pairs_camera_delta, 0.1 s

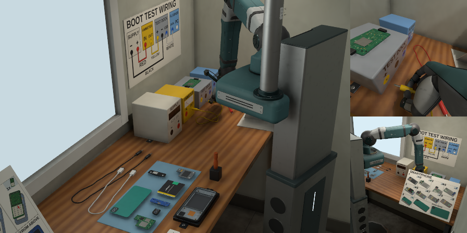R 176 -60 2139, -47 79 39, 48 -15 87, 0, tips 17 35 106, 19 55 107, 6 45 63. Base. Camera 1755, -4 -89 -45

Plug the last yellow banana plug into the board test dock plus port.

position x=-5 y=-2 z=+2 rotation rx=-2.6 ry=+2.0 rz=+1.9 thumb thumb_x=+2 thumb_y=+15 thumb_z=-9 index index_x=+3 index_y=-14 index_z=-9 middle middle_x=+0 middle_y=+0 middle_z=+0 | base forward=+0 left=+0 turn_left=+0.0
